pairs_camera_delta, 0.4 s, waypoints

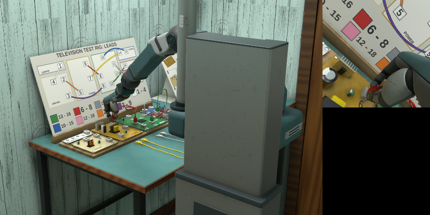R -209 47 1933, 1 90 44, -72 -30 63, 1, tips 12 36 124, 16 59 126, 7 45 63. Base. Camera 698, 0 -95 -31

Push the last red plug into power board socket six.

position x=+0 y=+8 z=+2 rotation rx=-0.1 ry=-0.4 rz=-1.0 grip=-1 thumb thumb_x=+4 thumb_y=+17 thumb_z=-6 index index_x=+3 index_y=-19 index_z=-7 middle middle_x=+0 middle_y=-1 middle_z=+1 | base forward=+0 left=+0 turn_left=+0.0
